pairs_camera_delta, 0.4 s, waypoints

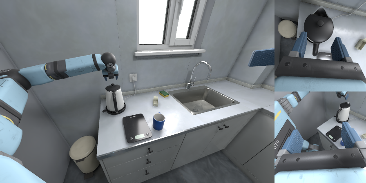R 286 -57 189, -92 -2 38, 34 -50 80, 94. L -183 -101 643, -18 38 91, 96 -15 25, 60. Camera 564, 0 -86 -51

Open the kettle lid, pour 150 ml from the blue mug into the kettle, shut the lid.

done
